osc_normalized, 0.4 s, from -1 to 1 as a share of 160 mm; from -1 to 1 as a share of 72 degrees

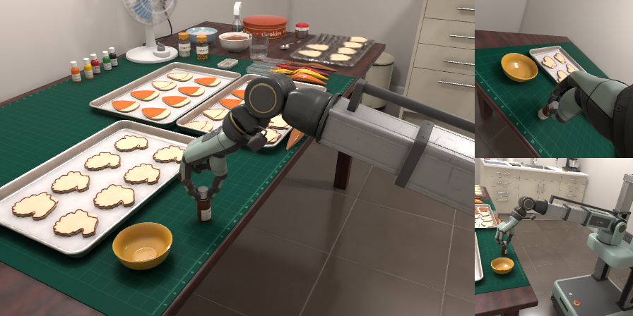R 767 33 69, 3 0 -100, 95 30 3, 9, tips 14 36 123, 24 59 124, 6 62 124, -10 43 55. Camera 407 583 535, 40 -76 -51, -88 -47 0

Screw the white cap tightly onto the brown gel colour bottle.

[0.015, 0.020, -0.004, 0.000, 0.003, -0.635, 1.00, 0.000, 0.000, 0.000, 0.000, 0.000, 0.000, 0.000, 0.000, 0.000, 0.000, 0.000, 0.000]
